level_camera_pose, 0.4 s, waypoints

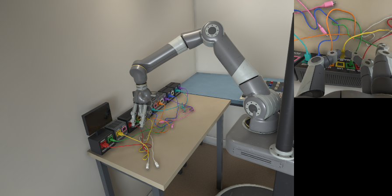R -78 580 1077, 1 100 -1, -50 0 -87, 8, tips 0 -17 175, 30 107 171, 0 15 177, -30 95 176. Base. Camera 653, -5 40 92, 99 13 0
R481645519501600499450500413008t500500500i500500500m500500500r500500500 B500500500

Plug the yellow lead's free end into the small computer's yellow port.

R479646520500600500450500413000t500529485m500456472
